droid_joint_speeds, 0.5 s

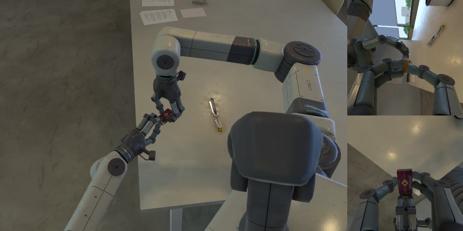R joints 95 71 -78 106 -90 97 35, 500 -330 206, 0 0 -100, -100 0 0, 27, tips 0 -22 146, 12 21 146, -12 21 146. L joints 60 11 -71 96 106 -19 -53, 501 -292 198, 0 -100 0, 0 0 -100, 5, tips 0 13 130, 12 -10 131, -12 -10 131. Torso joints 199. Camera 90 169 905, 41 -53 -74, -79 -61 1

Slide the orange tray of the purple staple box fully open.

[0.00, 0.00, 0.00, 0.00, 0.00, 0.00, 0.00, 0.91, 0.000, 0.000, 0.000, 0.000, 0.000, 0.000, 0.000, 0.000, 0.000, -0.05, 0.11, 0.05, 0.10, 0.02, -0.05, -0.02, 1.00, 0.000, 0.000, 0.000, 0.000, 0.000, 0.000, 0.000, 0.000, 0.000, 0.000]
